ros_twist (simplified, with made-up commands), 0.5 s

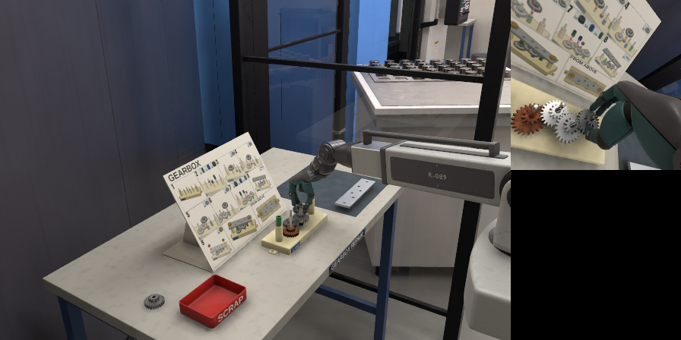R 695 -185 80, 0 0 -100, 97 -23 0, 28, tips 15 26 122, 24 69 123, 7 69 122, -9 32 78, -18 32 70. Base. Camera 22 999 778, 53 -75 -39, -82 -57 -3

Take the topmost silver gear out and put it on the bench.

twist: {linear: {x: 0.000, y: 0.000, z: -0.003}, angular: {x: 0.00, y: 0.00, z: 0.00}}
gripper: {position: 0.020}
thumb: {thumb_x: 0.000, thumb_y: 0.008, thumb_z: 0.000}
index: {index_x: 0.000, index_y: -0.007, index_z: 0.000}
middle: {middle_x: 0.000, middle_y: -0.008, middle_z: 0.000}
ring: {ring_x: 0.000, ring_y: 0.000, ring_z: 0.000}
little: {little_x: 0.000, little_y: 0.000, little_z: 0.000}
cmd_vel: {linear: {x: 0.000, y: 0.000}, angular: {z: 0.000}}
